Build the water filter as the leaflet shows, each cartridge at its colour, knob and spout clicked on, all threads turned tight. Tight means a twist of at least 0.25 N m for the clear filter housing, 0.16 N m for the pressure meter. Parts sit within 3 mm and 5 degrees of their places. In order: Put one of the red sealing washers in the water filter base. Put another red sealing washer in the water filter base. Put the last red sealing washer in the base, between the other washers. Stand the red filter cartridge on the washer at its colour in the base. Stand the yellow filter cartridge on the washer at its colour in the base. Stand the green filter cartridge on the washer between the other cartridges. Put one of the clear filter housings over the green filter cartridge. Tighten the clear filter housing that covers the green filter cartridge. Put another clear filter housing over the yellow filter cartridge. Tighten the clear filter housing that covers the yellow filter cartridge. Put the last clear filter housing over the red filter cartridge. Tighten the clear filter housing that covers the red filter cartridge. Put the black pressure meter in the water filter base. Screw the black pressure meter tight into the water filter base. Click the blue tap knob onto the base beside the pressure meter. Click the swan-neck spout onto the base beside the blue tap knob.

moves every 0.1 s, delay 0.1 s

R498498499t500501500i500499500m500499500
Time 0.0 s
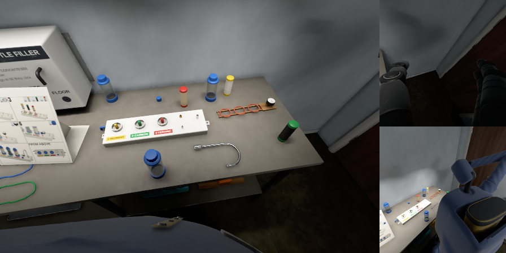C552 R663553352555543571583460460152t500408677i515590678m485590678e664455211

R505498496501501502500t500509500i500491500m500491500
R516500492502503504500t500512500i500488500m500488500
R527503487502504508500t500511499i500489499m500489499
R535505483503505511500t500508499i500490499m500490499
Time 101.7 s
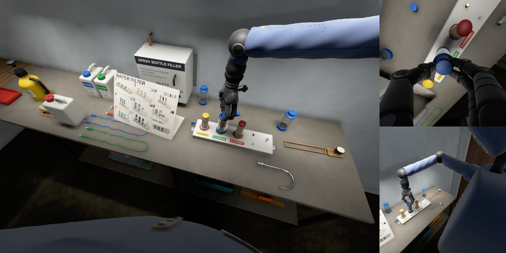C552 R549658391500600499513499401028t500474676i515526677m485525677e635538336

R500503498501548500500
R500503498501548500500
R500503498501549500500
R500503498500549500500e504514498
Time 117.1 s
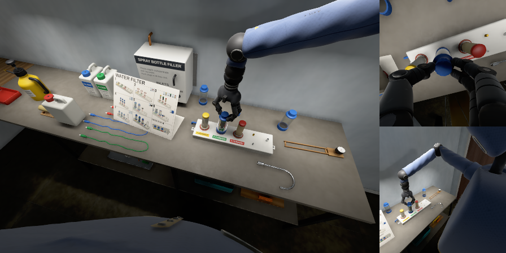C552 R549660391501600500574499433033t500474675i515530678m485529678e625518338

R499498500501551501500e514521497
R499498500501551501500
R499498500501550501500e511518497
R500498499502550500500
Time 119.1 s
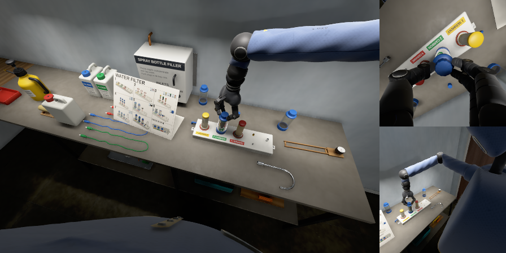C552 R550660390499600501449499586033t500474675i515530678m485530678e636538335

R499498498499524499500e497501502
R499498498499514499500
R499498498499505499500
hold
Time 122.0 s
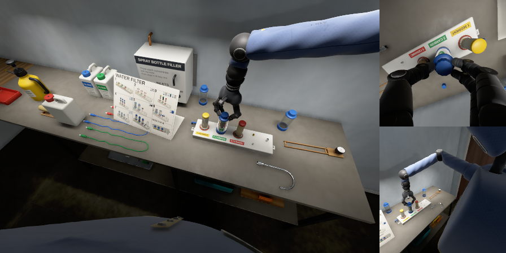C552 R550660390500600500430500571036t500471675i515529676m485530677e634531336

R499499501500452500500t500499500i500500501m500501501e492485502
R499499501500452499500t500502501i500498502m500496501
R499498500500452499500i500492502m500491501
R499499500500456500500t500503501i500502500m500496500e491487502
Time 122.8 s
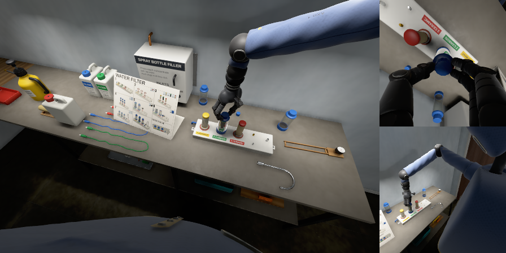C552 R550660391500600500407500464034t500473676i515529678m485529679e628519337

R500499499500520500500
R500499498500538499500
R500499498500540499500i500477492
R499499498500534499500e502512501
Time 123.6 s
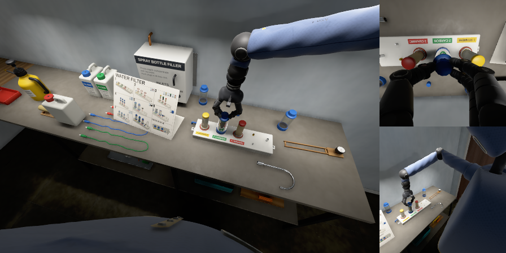C552 R550660390498600500408498540028t500474675i515523676m485527678e633527336

R500501500500520498500t500525489i500486496m500480493
R500501502500510498500t500527489i500485496m500477493
R501501502
hold
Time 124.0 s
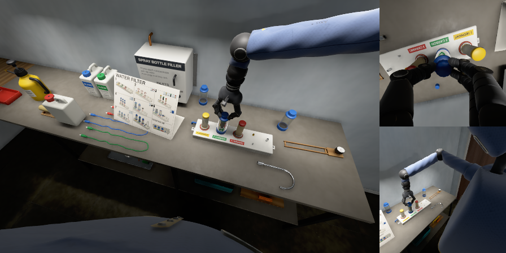C552 R550660390499600500418499557027t500475675i515521676m485527677e634530336

Rt500523491i500488496m500480494
Rt500510497i500495499m500491498
Rt500499500i500501500m500501500
Rt500498500i500502500m500502500
Rt500497500i500504500m500503500
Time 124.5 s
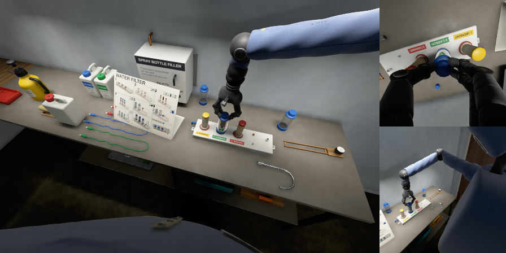C552 R550660390499600500418499558029t500473676i515521676m485529678e634530336

Rt500497500i500505501m500503500
Rt500494500i500511502m500505500
Ri500512502m500503500
Ri500512502m500501500
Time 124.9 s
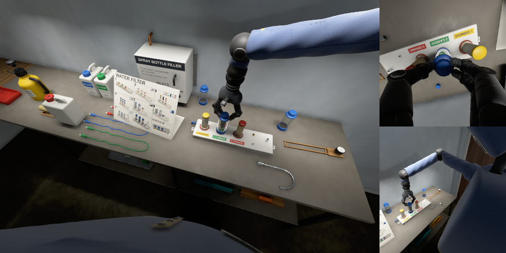C552 R550660390500600500419500559040t500468676i515528676m485533678e633530336

Rt500498501i500509502
R498498499500499500500i500502501
R498498499500484500500i500497500
R499498499500465500500e495489501
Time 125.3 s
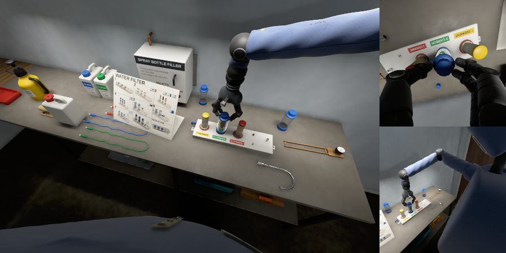C552 R550660390500600500419500559047t500465677i515537678m485534678e633530336

R499498500500454499500
R498498500500451500500e492486502
R498499499500450500500
R499499499500450500500e492484501
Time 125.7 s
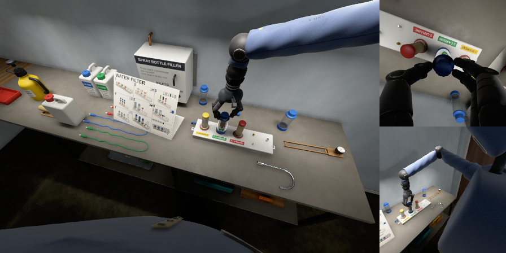C552 R550660390500600500400500500046t500465677i515534678m485534678e630524337

R499499499500450500500
R499498500501450500500e490483501
R498499499500453500500
R499498499500469500500
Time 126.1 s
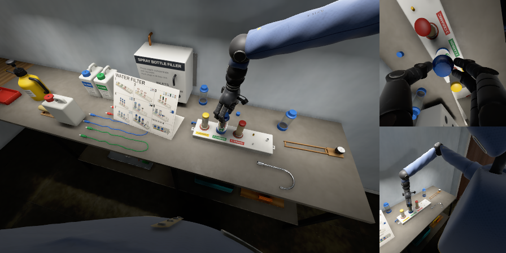C552 R550660390500600500434500425046t500465677i515534678m485534678e626516337

hold
hold
hold
R498484501
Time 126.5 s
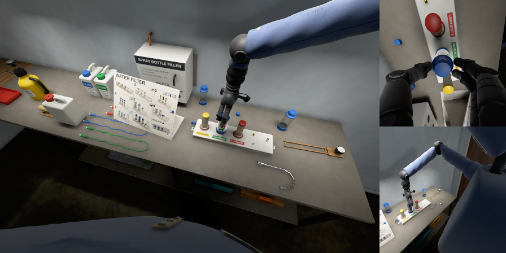C552 R550660390500600500449500414046t500465677i515534678m485534678e625513337

R496470504501502500500t500497500i500502500m500503500
R493467516504506500500e498484496
R489476527507511501500i500502500e495492500
R487488532511513501500e496502503
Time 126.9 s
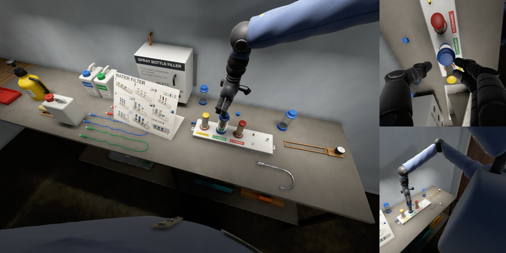C552 R548650395499600504443503418050t500463677i515536678m485536678e625508336

R488499531513512502500e499510504
R489503531514512503500e501514504
R488503531514512504500e500516505
R487504533513513505500e498519507
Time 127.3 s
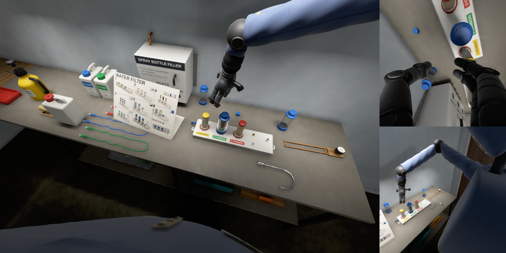C552 R544649410498597522428514432051t500462677i515536678m485536678e623510337

R486505537510514506500e495522509
R484505541505515506500e485524514
R484505543499515505500e476523517
R485504542493514504500e465521520
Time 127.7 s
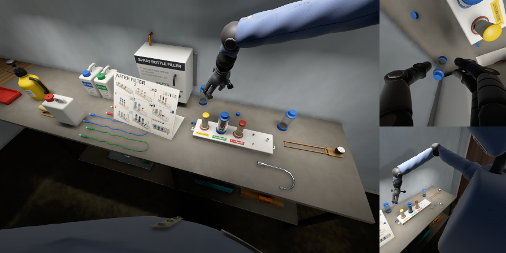C552 R539651425497594533416515448051t500462677i515536678m485536678e619517341

R487504537489513503500
R488502534488512501500
R488502532487512500500
R488501529489511500500
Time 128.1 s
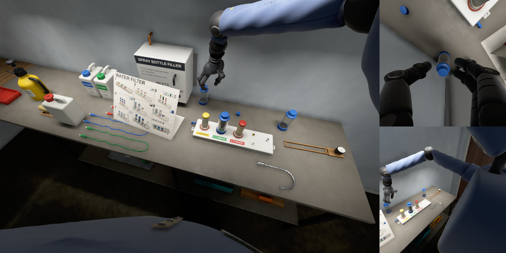C552 R533653444498599516406503466051t500462677i515536678m485536678e602525349

R489502526491510499500
R490504525492509499500
R490511522495508499500
R492512517498507499500
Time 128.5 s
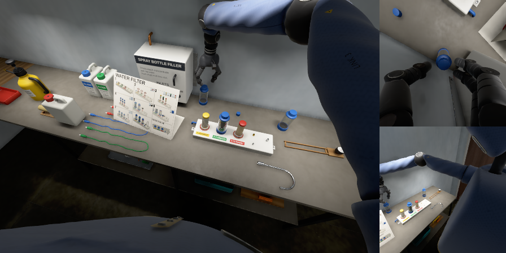C552 R530655454499600502402499479051t500462677i515536678m485536678e576535356

R496507508
hold
hold
hold
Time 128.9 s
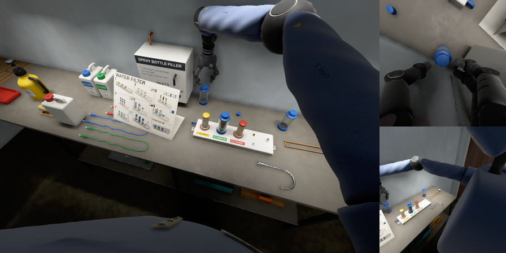C552 R528659459500600500401500485051t500462677i515536678m485536678e564542357

hold
R500500498
R501500497
hold
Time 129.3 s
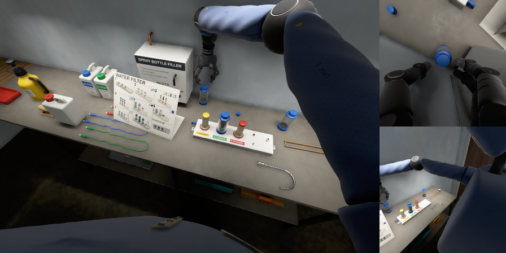C552 R528659459500600500401500485051t500462677i515536678m485536678e564542357

hold
hold
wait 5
R500507498
R500516497
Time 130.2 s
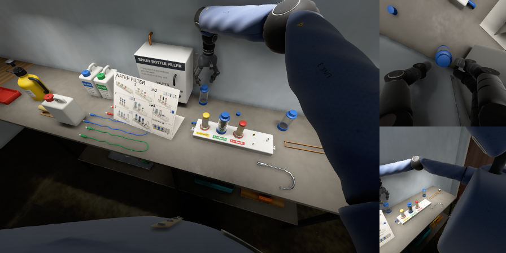C552 R528659458500600500401500485051t500462677i515536678m485536678e565542357

R499519497
R499516498
R499513498
R500509499
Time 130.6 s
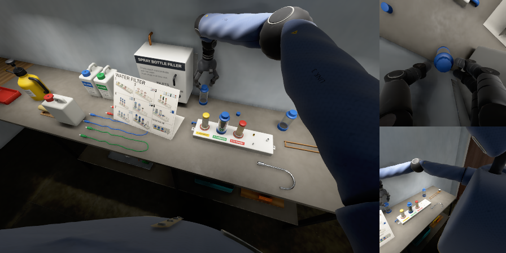C552 R528667458500600500401500485051t500462677i515536678m485536678e564547358

R500504499
hold
hold
Rt500509500i500491500m500492500
Rt500512500i500488500m500488500
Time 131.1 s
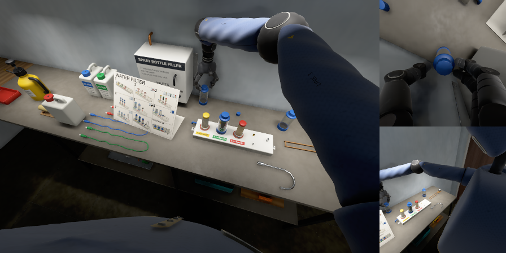C552 R528669458500600500401500485051t500462677i515536678m485536678e564549358

Rt500512500i500488500m500488500
Rt500503499i500498499m500498499
Rt500508497i500494498m500495498
Rt500516494i500488496m500489496
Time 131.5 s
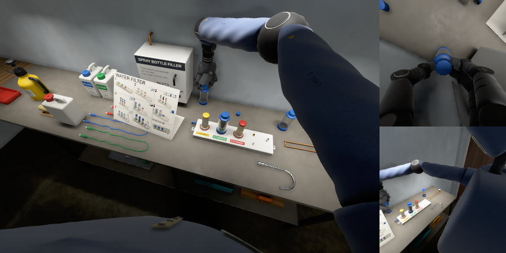C552 R528669458500600500401500485032t500472677i515526678m485527678e564549358

Rt500519493i500485495m500486496
hold
Ri500485495m500485496
hold
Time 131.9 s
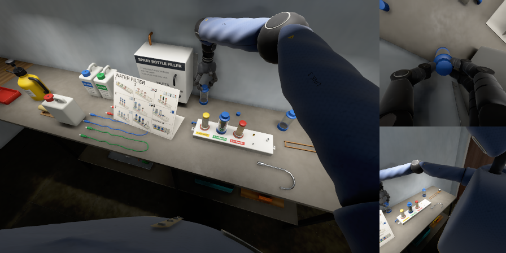C552 R528669458500600500401500485028t500475676i515526678m485526677e564549358

hold
hold
hold
R499498497
hold
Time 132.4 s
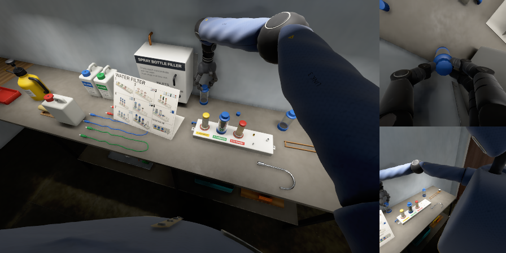C552 R528669458500600500401500485028t500475676i515526678m485526678e564549358

hold
R500498499
hold
R499496498
R499484497500498500500
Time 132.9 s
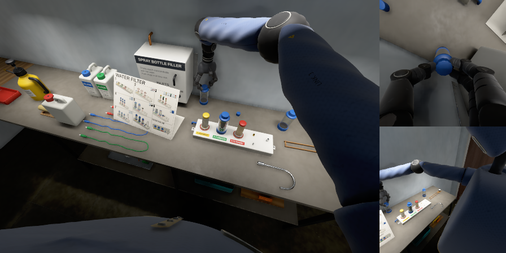C552 R528669458500600500401500485028t500475676i515526678m485526678e564549358

R500470495500495500500e499481500
R500467492500490500500e503473498
R499473489500484500500e505477498
R499481487499482500500
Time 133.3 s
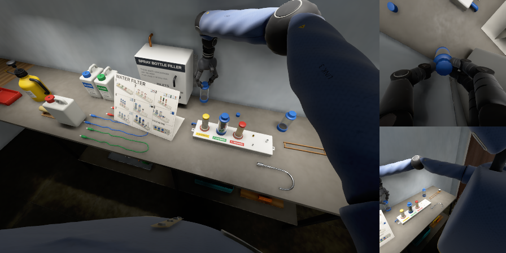C552 R528663457500600500402500480028t500475676i515526678m485526678e568541357

R500481490500482500500
R498488489500481500500
R499490489500481500500
R499490489500481500500
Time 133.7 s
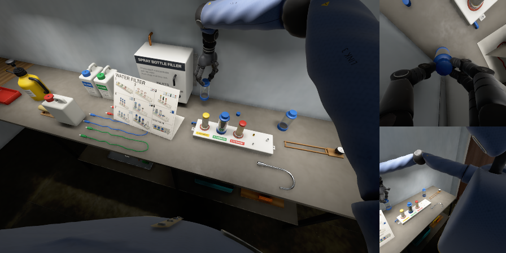C552 R528653452500600500413500450028t500475676i515526678m485526678e573530356

R498491489499482500500
R498492488499482500500
R498492489500481500500
R499492489500481500500
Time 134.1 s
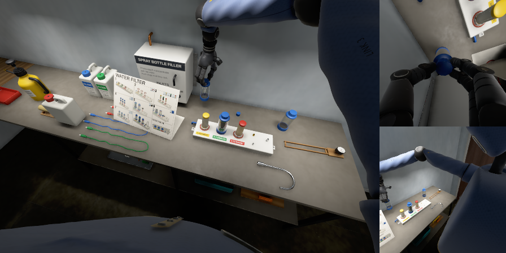C552 R528650448500600500431500428028t500475676i515526678m485526678e576523354

R500492489500482500500
R499493489500482500500e504497499
R498493489500482500500e504498499
R498492489500482500500
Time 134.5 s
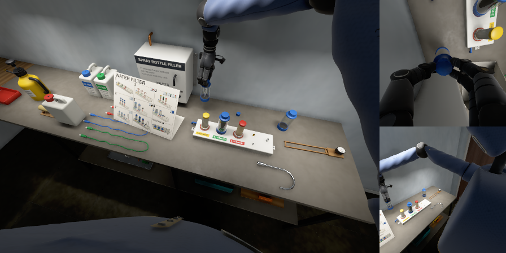C552 R528647444500600500451500413028t500475676i515526678m485526678e580518353

R499492489499481500500
R498493488499481500500
R498492489500482500500
R499492489500482500500
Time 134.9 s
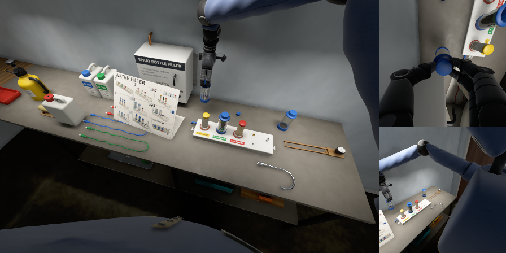C552 R527644439500600500481500402028t500475676i515526678m485526678e581512351

R499493489500481500500e502494498
R498493489500481500500e506500499
R498493489500482500500e505499499
R499493489500482500500
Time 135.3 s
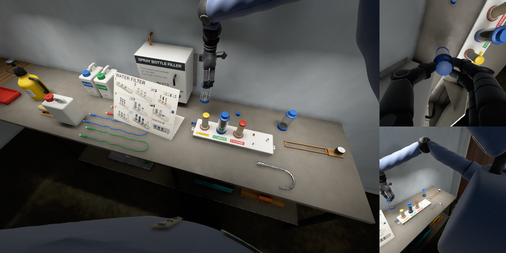C552 R527641434500600500510500400028t500475676i515526678m485526678e584507349

R498492489500482500500
R498492489500481499500
R498492489500481499500
R498493488499482500500e505500499
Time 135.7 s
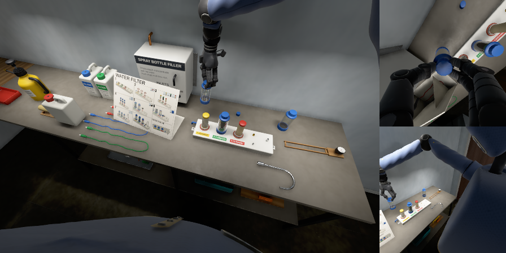C552 R527639430500600500534500406028t500475676i515526678m485526678e585502347

R499492490499482500500e508502499
R499493489500481500500
R498492489500481500500
R498493489500482500500
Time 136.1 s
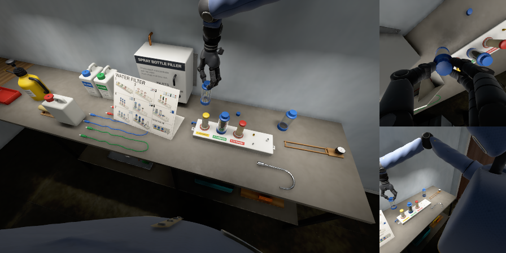C552 R527636425500600500562500422028t500475676i515526678m485526678e588499345

R498493489500482500500
R498492489500482500500
R499492489499482500500e506501499
R499493489499481500500e507502499
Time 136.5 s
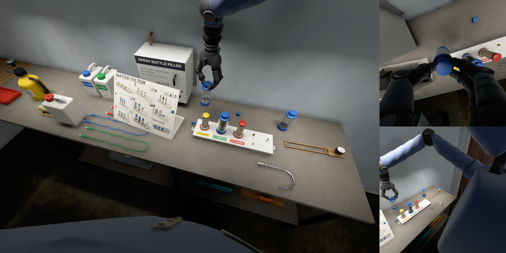C552 R527634421500600500581500442028t500475676i515526678m485526678e588493343

R499493490500481500500e502495497
R497492489500482500500
R497492489500482500500
R498493489500481500500
